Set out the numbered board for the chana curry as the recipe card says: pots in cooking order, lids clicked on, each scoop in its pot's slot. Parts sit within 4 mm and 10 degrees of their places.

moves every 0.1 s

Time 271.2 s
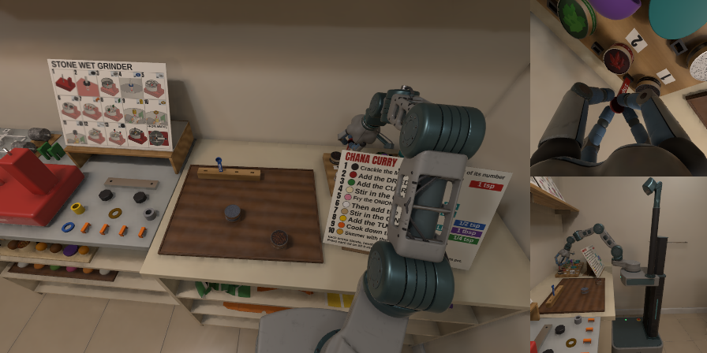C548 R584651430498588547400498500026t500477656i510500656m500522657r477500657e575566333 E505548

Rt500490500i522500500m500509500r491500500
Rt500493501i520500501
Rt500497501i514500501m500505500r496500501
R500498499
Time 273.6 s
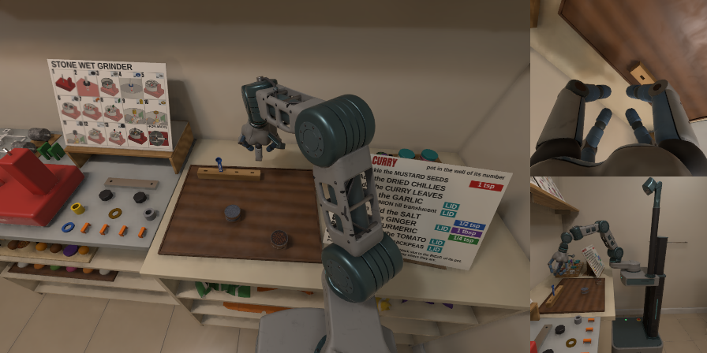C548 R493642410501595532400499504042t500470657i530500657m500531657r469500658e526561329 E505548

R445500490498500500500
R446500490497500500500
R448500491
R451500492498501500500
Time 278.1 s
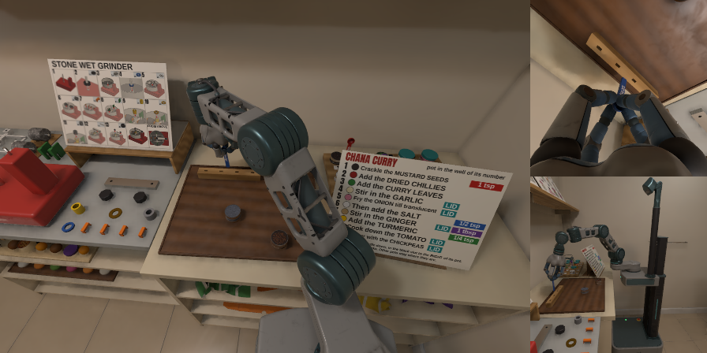C548 R467640407503596528400500509017t500483656i507500656m500520656r482500657e504569331 E505548

R552495509
R554498509499499500500i480500487e541490502
R554498510499499500500e539493502
R556498510499499500500
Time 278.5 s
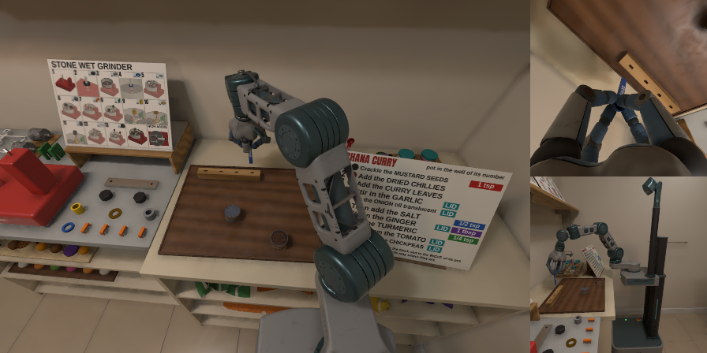C548 R489639412502596527400500507017t500483656i507500656m500520656r482500657e519565332 E505548

R555497508499499500500
R554497507499499500500
R555497506499499500500
R555498503498499500500
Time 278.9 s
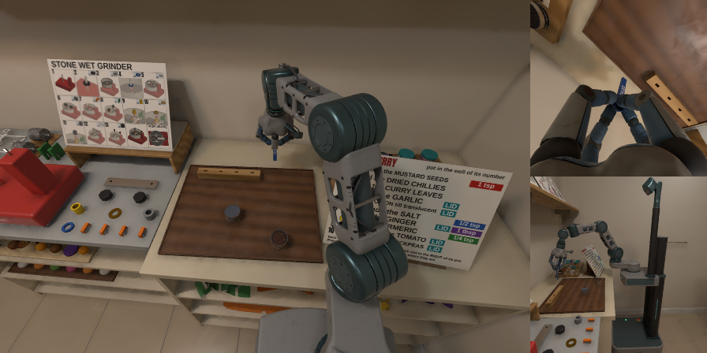C548 R512638414502597526400500506017t500483656i507500656m500520656r482500657e534561331 E505548

R555497501
R556498498499499500500
R555498496499498500500i481500488
R554498493
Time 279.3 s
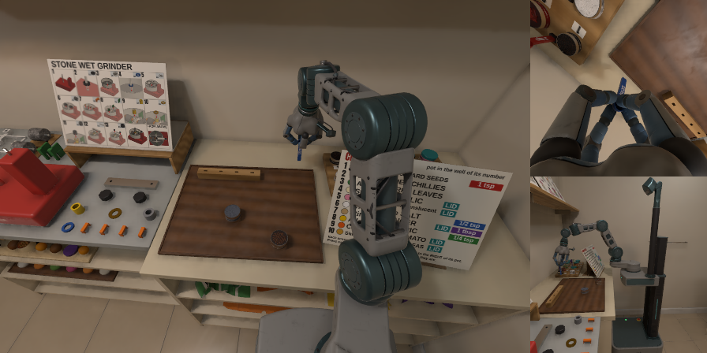C548 R532637414501597525400500504017t500483656i507500656m500520656r482500657e546559329 E505548

R554497492499499500500
R554497490499499500500
R554498489499499500500
R554498488499499500500m501477487
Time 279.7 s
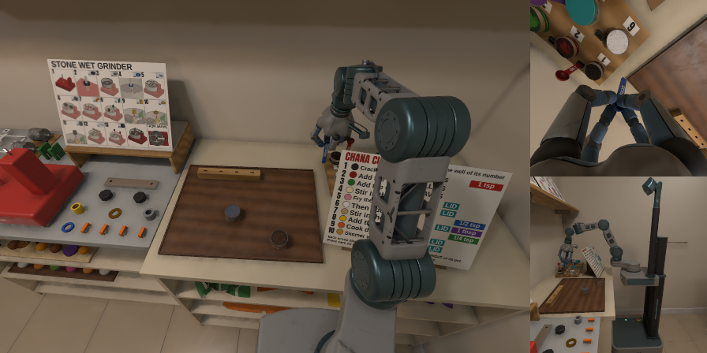C548 R557636409501597524400500502017t500483656i507500656m500520656r482500657e558557324 E505548

R554498488499499500500
R552497489499499500500
R549498490
R538500492
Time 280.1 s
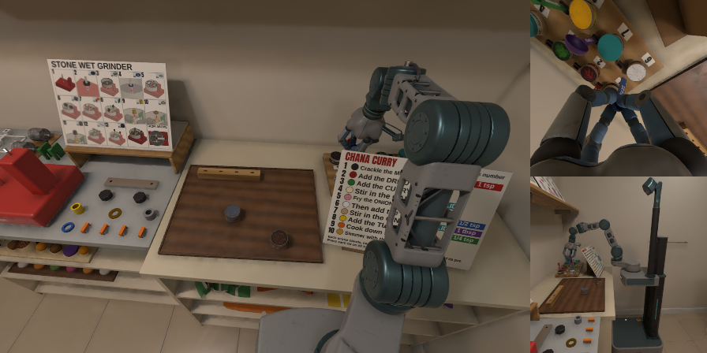C548 R576635405501597523400500501017t500483656i507500656m500520656r482500657e568556320 E505548

R526503494499500500500
R512502497
R504501499
hold
Ri482500489m501477487
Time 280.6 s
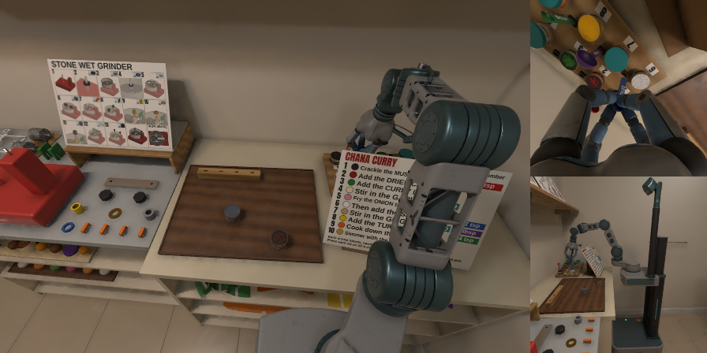C548 R583636404500598522400500501017t500483656i507500656m500520656r482500657e571557320 E505548

hold
R500503500501499500500
R501510499502499501500
R502514499502498502500
R502514499502498502500
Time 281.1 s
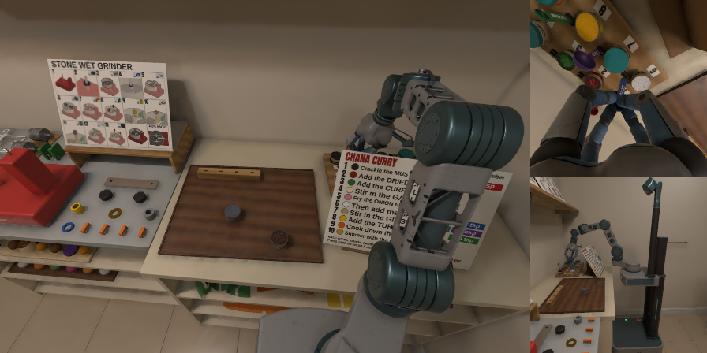C548 R583639404499597524400499499017t500483656i507500656m500520656r482500657e573557319 E505548

R501512500
R500510500m501477487
R500507500m501477487
Ri483500489m501477487
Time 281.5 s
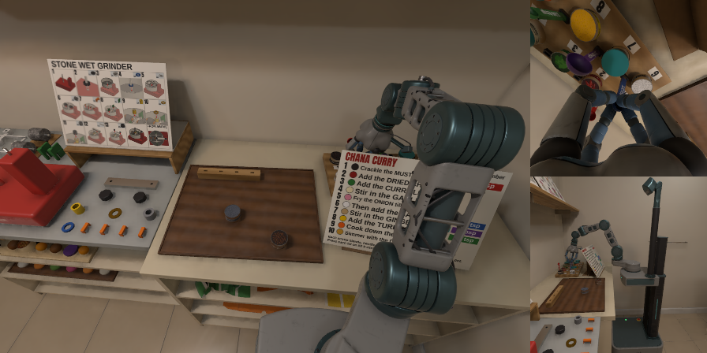C548 R583644404498597525400498498017t500483656i507500656m500520656r482500657e574557320 E505548

Rm501477487
R500500500m501477487
Rm501476487
Rm501476487
R499502500m501476487
R498503501m501477487
